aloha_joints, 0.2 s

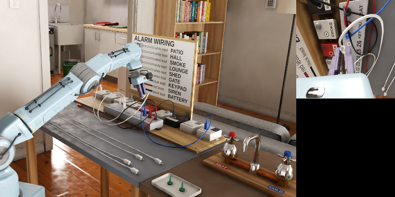R joints 29 59 35 31 -83 111 -116, 699 -302 923, 0 -31 -95, -92 37 -12, 11. Torso joints 356. Base. Camera -759 -726 1344, 93 25 -28, 27 -96 4
[0.505, 1.037, 0.606, 0.533, -1.444, 1.930, -2.023, 0.15, 0.356, 0.000, 0.000, 0.000]

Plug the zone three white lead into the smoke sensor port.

[0.483, 1.044, 0.654, 0.591, -1.589, 1.830, -2.153, 0.00, 0.357, 0.000, 0.000, 0.000]
